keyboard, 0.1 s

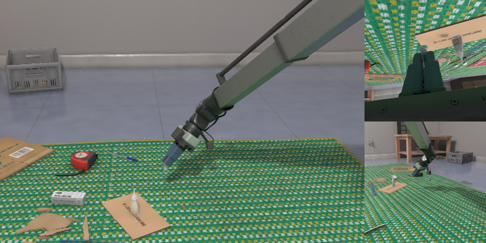R -39 684 1327, -61 75 -27, 41 0 -91, 7. Camera 806, 1 38 93, 100 -2 0

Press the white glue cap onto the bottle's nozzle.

> a10 r6 s16 q4 x2
